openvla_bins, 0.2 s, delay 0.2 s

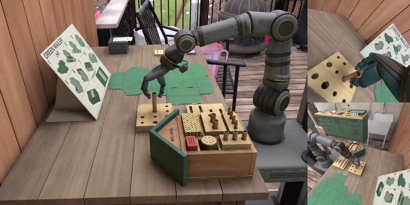R 3 -27 989, 4 87 49, -100 4 1, 25, tips 13 21 105, 18 58 106, 3 58 105. Base. Camera 1400, -3 -87 -49

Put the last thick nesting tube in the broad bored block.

128 128 128 128 128 128 25 128 130 128 128 125 128 128 126 128 128 128 128
